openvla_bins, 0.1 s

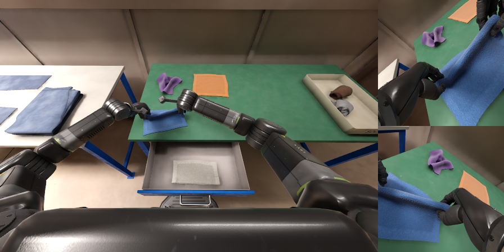R -50 -78 714, -14 56 81, -2 -82 57, 0, tips 16 45 122, 19 61 125, 4 60 125, -12 54 122, -28 56 109. L -243 -49 727, 10 54 84, -15 84 -52, 0, tips 16 -44 122, 24 -60 125, 4 -58 124, -12 -54 121, -27 -56 109. Base. Head 0 54. Camera 1414, 0 -57 -82

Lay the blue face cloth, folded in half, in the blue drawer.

128 128 128 128 128 128 0 128 128 128 128 128 128 128 128 128 128 128 128 128 128 128 128 128 128 128 128 128 0 128 128 128 128 128 128 128 128 128 128 128 128 128 128 128 128 128 128 128 128
